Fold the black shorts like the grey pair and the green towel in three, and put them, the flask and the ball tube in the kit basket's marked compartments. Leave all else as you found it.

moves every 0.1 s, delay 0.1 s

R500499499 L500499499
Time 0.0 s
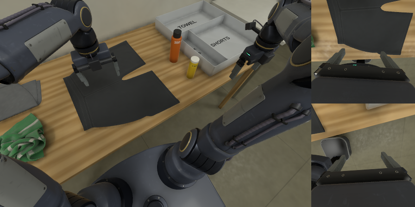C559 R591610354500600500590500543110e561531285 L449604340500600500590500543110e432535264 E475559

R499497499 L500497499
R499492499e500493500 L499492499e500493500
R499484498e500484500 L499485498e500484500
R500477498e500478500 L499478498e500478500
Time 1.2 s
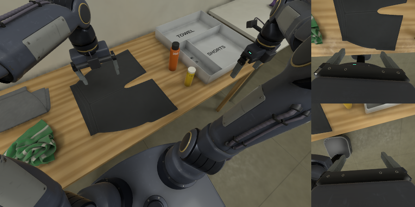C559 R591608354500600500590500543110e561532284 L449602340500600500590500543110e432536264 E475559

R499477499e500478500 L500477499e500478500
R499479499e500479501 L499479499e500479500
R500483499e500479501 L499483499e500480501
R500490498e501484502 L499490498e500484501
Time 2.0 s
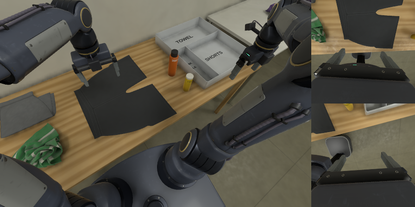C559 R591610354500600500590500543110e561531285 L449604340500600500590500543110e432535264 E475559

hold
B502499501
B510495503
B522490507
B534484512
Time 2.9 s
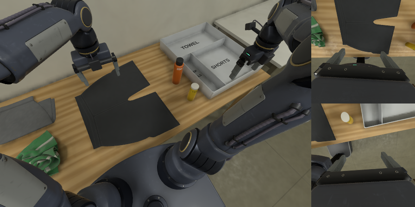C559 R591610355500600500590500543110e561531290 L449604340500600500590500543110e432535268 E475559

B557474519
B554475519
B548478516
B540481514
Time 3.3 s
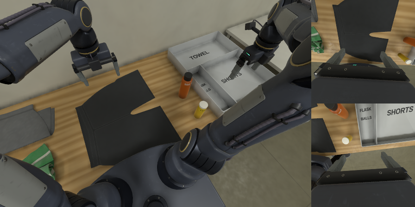C560 R591610354500600500590500543110e561531287 L449604340500600500590500543110e432535266 E475559

B529486510
B516492506
hold
hold
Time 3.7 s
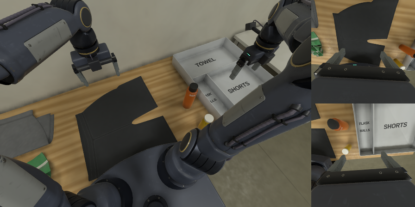C560 R591610353500600500590500543110e561531283 L449604339500600500590500543110e432534262 E475559

hold
hold
hold
hold
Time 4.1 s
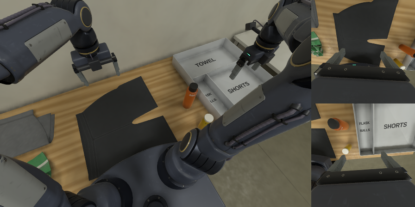C559 R591610354500600500590500543110e561531285 L449604340500600500590500543110e432535264 E475559

hold
hold
hold
hold
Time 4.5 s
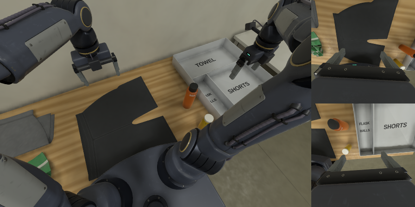C559 R591610354500600500590500543110e561531285 L449604340500600500590500543110e432535264 E475559

R489499501500497500460 L495502498500503500460
R478499502500495500460 L490504498500505500460
R471499503500494500460 L487506498500506500460
R472500504500494500500 L487506498500506500500
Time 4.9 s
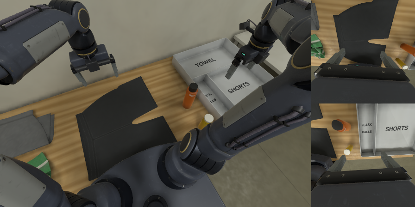C559 R584610356500600500588500548095e561531283 L446606340500600500592500538104e431535264 E475559

R472501504500493500460 L488506498500507500460
R471501504500493500500 L487507498500507500466
R469500505501492500500 L486507498501507500500
R469501505501492500500 L486508498501507500500
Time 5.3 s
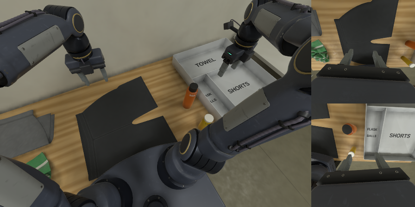C559 R574611357500600499583500556070e561531283 L442608340500600499595500530056e429535264 E475559

R467502505500492500500 L486508498500508500500
R466503506500492500500 L485509498500509500500
R466503507500491501500 L485510498500509500500
R466503507500491501500 L485511497500509500500
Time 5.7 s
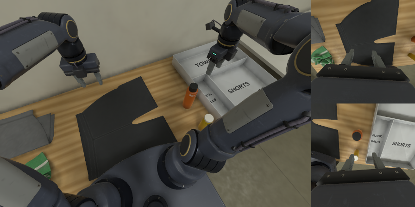C559 R558612361500600500575500567055e562532285 L435613339500600500599500517056e425536264 E475559

R464504507500490500500 L484512498500509500500
R463505508500490500500 L483513498500510500500
R462506508500490500500 L483514498500510500500
R463507509500489500500 L483514498501511500500
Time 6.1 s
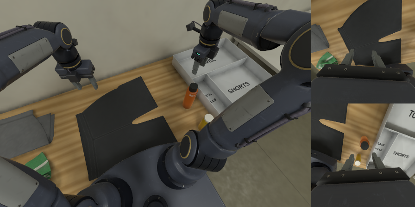C559 R543614364500600499564500577055e563533292 L428619339500600500600500502056e422537264 E475559

R462508510501488500500 L482515498500511500500
R462508511501488501500 L482516498500512500500
R463509512500488501500 L482518498500512500500
R463510513500488500500 L482519498501512500500
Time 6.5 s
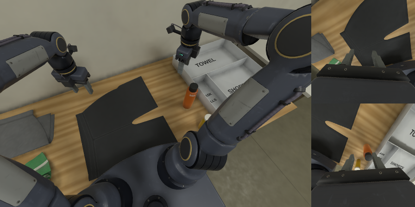C559 R527618369500600500550500587055e561536303 L421626339500600500599500485056e418539265 E475559

R464511514500488500500 L483519498501512500500
R466511514501488500500 L483519498500512500500
R468512515501487501500 L483519499500513500500
R470512516500487501500 L483520499500513500500
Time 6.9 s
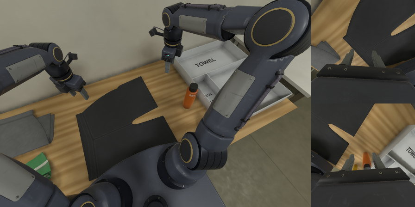C559 R513623376500600500533500594055e557540315 L414634338500600500595500467056e414542267 E475559

R471514517500487500500 L484521498500513500500
R472515517500487500500 L484522498500512500500
R474517516501488500500e487519529 L485522498500512500500
R476520516501488500500 L486522499501512500500
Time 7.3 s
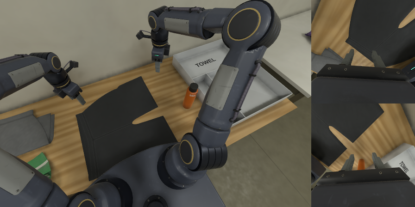C559 R501630383500600500515500599055e551547327 L407643338501600500587499451056e410545270 E475559

R477523516500489500500 L487523499501511501500
R476525516500489500500 L486523499500511501500
R477527516501489500500 L487523498500511500500
R479529515501489501500 L487523499500511500500
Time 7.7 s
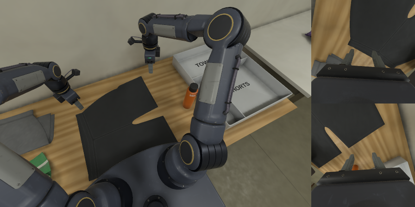C559 R492639389501600499501501600055e546554336 L402652338500600500579500439056e407549272 E475559

R481529514500490501500 L489523498500510500500
R483529514500490500500 L490522499500510500500
R484529513501490500500 L491521499501509500500
R485530513501491500500 L491520500501509500500
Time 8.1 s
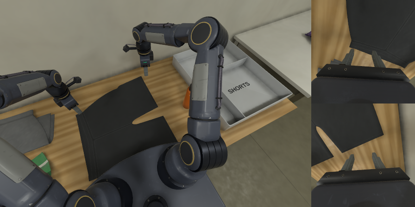C559 R484653396500600500484500599055e537566346 L397663338500600500568500427056e402555276 E475559

R487529513500492500500 L491520499500508500500
R488528512500492500500 L492519499500508500500
R489527511501492500500 L493519499500508500500
R489526511501492501500 L494518499500508500500
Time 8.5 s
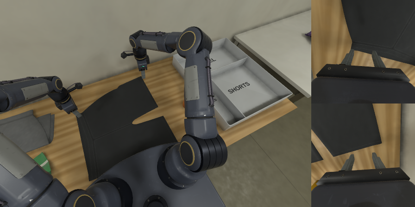C559 R479664401501600499474501597055e532574350 L394671338500600500560500420056e399559278 E475559

R490525511500493501500 L493517499500507501500
R492524510500494500500 L494516499501506501500
R493524510501494500500 L495516499501506500500
R493523510501494500500 L495516499500506500500
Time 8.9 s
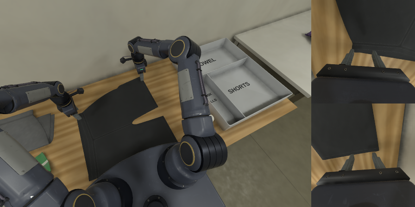C559 R475675406500600499464501593055e526584354 L391678337500600500551500414056e396564280 E475559

R494522509500494500500 L495515500500506500500
R495521508500494500500 L496514499500506500500
R497513505 L497508499
hold
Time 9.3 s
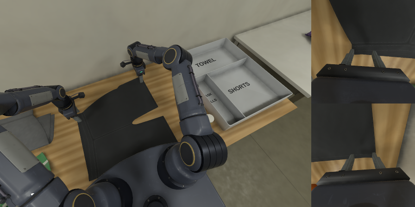C560 R472685410500600499457501590055e521596356 L389685337500600500544500410056e394570282 E475559

R501499499
R501499499 L501499499
hold
hold
L501499499
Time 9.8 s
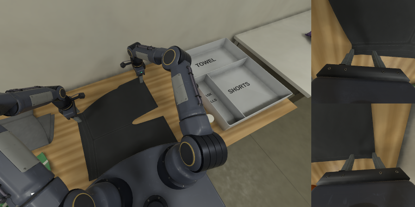C559 R472685410500600500457500590055e520596356 L389685337500600500544500410056e394570282 E475559

R501498499
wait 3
R500500499 L500500499
R500502499 L500502499
R500504500 L499504499
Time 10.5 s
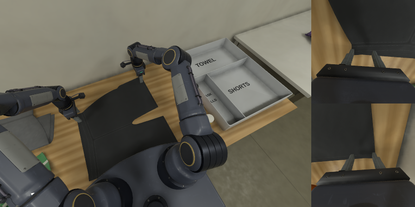C559 R472685410500600500457500590055e520596356 L389685337500600500544500410056e394570283 E475559

R500505501 L499504500
R500505500 L499504500
R500505499 L499505499
R500505500 L499505499
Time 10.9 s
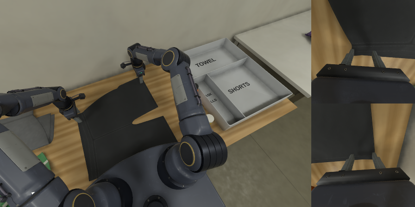C559 R472687410500600500457500590055e520598356 L388687338500600500544500410056e393572283 E475559

R500504500 L500505499
R500504500 L500504499
R500504499501500501500 L500504499
R500505499 L500504500
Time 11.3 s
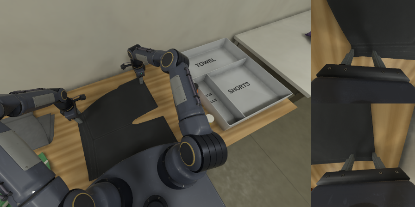C559 R472689411500600500457500590055e519600356 L388689338500600500544500410056e393573284 E475559

R501505499 L500505500
R501505499 L500505499
R501505499 L500505499
R501504499 L501505499
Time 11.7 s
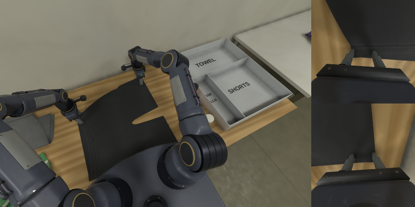C559 R471692411500600500457500590055e519601356 L388692338500600500544500410056e393575285 E475559

R501504499 L501505499
R501505499 L501505499
R501499499 L500499499
hold
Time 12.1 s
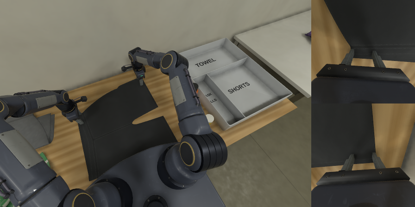C559 R471693411499600500457499590055e519602357 L388693338500600500544500410056e392575286 E475559

hold
L501500499
hold
hold
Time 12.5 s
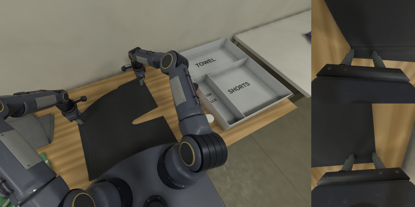C559 R471693411500600500457500590055e519602357 L388693338500600500544500410056e392575285 E475559

hold
R500500499
R500501499 L501501499
R500502499 L501502499
R501502499500499500494 L501502499500500500494
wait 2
R500502500
hold
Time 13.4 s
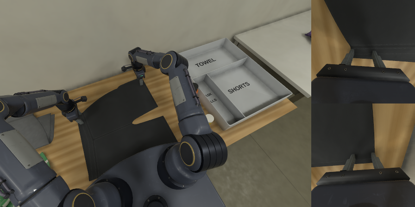C559 R471693411500600500456500590049e519602357 L388693338500600500544500410050e392575286 E475559

hold
R501503499501500500493 L500502499500500500493
R501502498 L501502498
R502502497500500500494 L501502496500500500494
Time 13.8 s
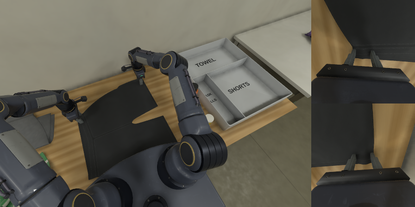C559 R471693411500600500456500590043e519602357 L388693338500600500544500410044e392575286 E475559

R502502496 L502502495
R502503496500500500493 L502502495500500500493
R503502496 L502502495
R503502496500500500494 L501502495500500500493
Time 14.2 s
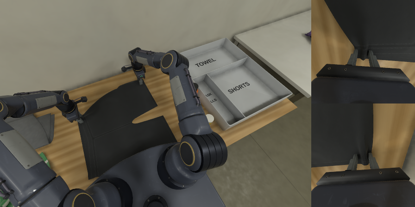C559 R472693410500600500456500590030e519601357 L389693337500600500544500410032e392575285 E475559

R503502496 L502502495
R503503496500500500494 L501502495500500500494
R503502495 L502502494
R503503495501500500493 L501502495500500500493
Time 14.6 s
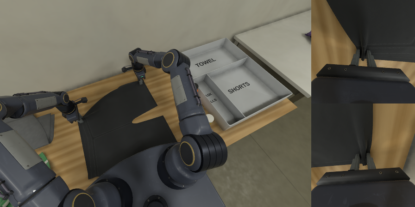C559 R472693409499600500456500590019e520600357 L389693336500600500544500410020e392574285 E475559

R503503496 L502502494
R503502496500500499494 L501502495499500500495
R503502495 L502502495
R502503495500500500494 L502502495
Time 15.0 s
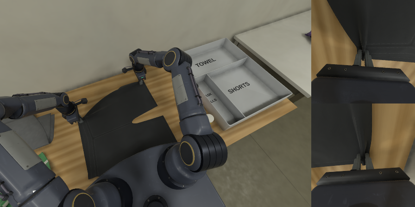C559 R473693408500600501456499590012e522598357 L390693335500600500544500410009e393573284 E475559

R502503495500500500494 L502502494
R503502495499500500494 L502502494
R503502495 L502502494
R503503495
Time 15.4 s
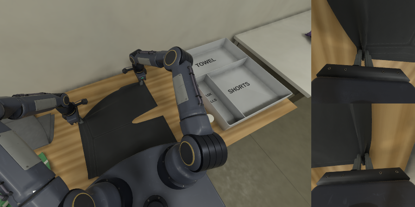C559 R473693407499600501457499590011e522597357 L390693334500600500544500410009e393573284 E475559

L501502496
R502502497
hold
hold
hold
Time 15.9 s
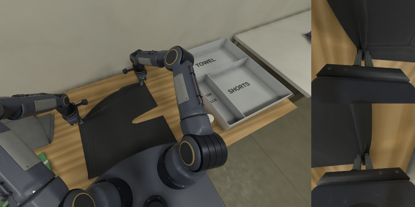C559 R474693406499600500457499590011e523596357 L390693333500600500544500410008e393572284 E475559

R502497496 L501500496
R503492494500500499500 L502497495
R503488494 L502494494
R503486494 L502493495
R503486493 L502492496
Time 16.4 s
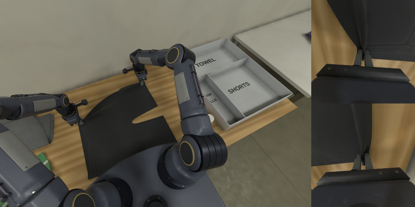C559 R475690404500600501457500590010e524593356 L391692332500600500544500410008e393571283 E475559

R504485493 L502492496
R504485492 L502492496500500501500
R504484492 L502492495
R504484491 L502492495
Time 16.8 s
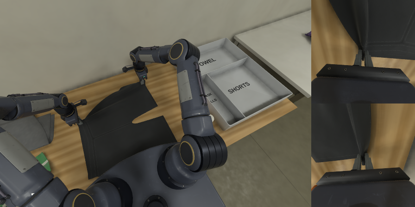C559 R476684401500600500457500590010e527586355 L392688330500600500544500410008e394567281 E475559

R505483489 L502491494
R506483488 L503491493
R506483488 L504491493
R506482487 L504491492
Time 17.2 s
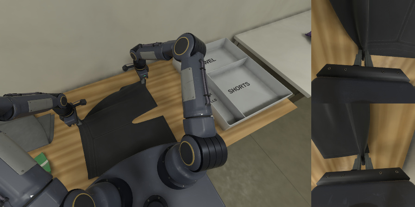C559 R478677397500600501456500590010e531578352 L393685328500600500544500410008e395564279 E475559

R507481485499500499500 L504491492
R508481484 L503490491
R508481483 L504491491
R508480482 L504490491
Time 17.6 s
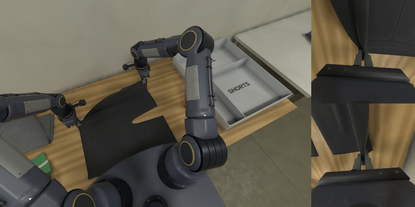C559 R481671392501600500456500590010e534573350 L394682325500600500544500410008e396561276 E475559

R509480482 L505490490
R509480481 L504490490
R509481481 L505491490
R509481481 L505490490
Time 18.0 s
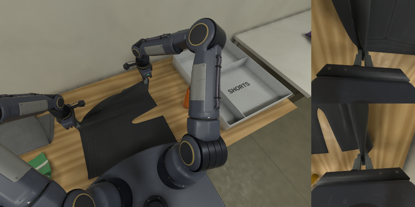C559 R485662384501600500456500590010e539562343 L396677321500600500544500410008e397556272 E475559

R509481481 L505490490
R509481480 L504490489
R509482481 L504491490
R509483481 L505491490
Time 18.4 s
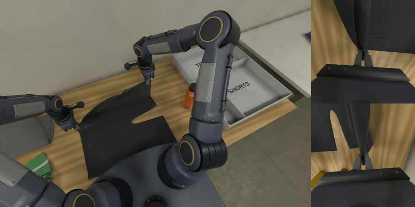C559 R488654376501600500456500590010e544555337 L398674317500600500544500410008e398552268 E475559

R509483481 L505492490
R509484481 L505492490
R508485482 L504492490
R508486482e511491487 L504492490
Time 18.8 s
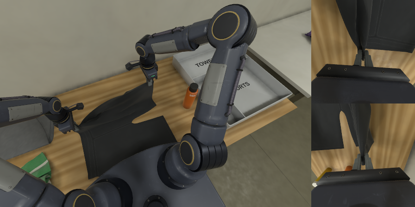C559 R492647369501600500456500590010e548548330 L400670314500600500544500410008e400549265 E475559

R508486483 L504493491
R508487484 L504493491
R507488485 L504494492
R507489485 L504495492
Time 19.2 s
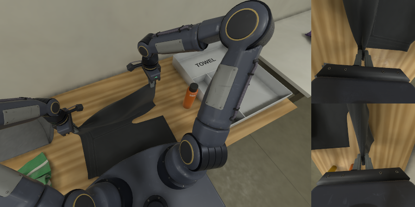C559 R495642363501600500456500590010e552545324 L401667310500600500544500410008e401547262 E475559

R507490485 L503495493
R507491486 L503495492
R506491487 L503495493
R506491487 L503495493
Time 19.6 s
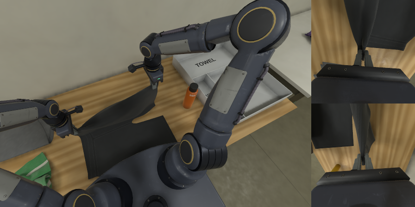C559 R498638357501600500456501590010e555541318 L403666307500600500544500410008e402545259 E475559

R506492488 L503495493
R506492488 L503495493
R505493489 L503496494
R503495493
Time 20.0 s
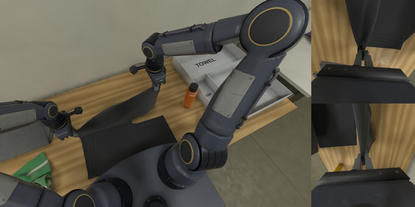C559 R500635352501600500457501590010e557539313 L404664305500600500544500410008e403543256 E475559

hold
R501499499
hold
hold
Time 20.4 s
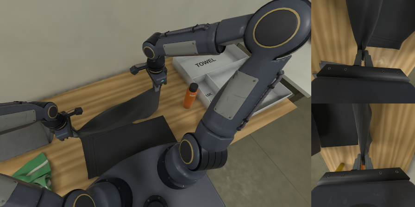C559 R500634351501600500456501590010e557538312 L404664305500600500544500410008e403543256 E475559

hold
hold
hold
hold
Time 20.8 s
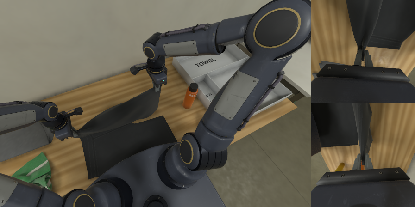C559 R500634351501600500456501590010e557538312 L404664305500600500544500410008e403543256 E475559

hold
hold
R500499500
L499499500 B499500500
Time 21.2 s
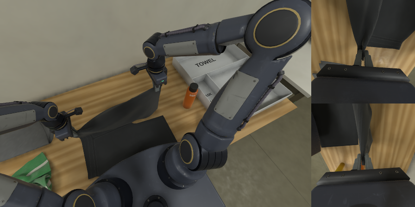C559 R500634351501600500456501590010e557538312 L404664305500600500544500410008e403543256 E475559

R499499501 L499499501 B498499500
R498499501 L498499501 B497499500
R498499502 L498499502 B496499500
R497499503 L496499503 B494499500
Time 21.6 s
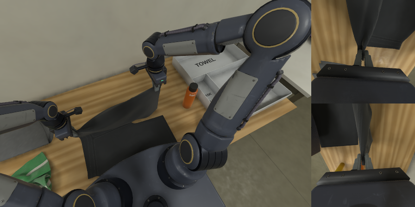C559 R500634352501600500456501590010e557539313 L403663305500600500544500410008e402543256 E475559

R496499504 L496500504 B493498500
R496499505 L495500505 B492497500
R495499506 L495499505 B492497500
R494499506 L494499506 B491497500
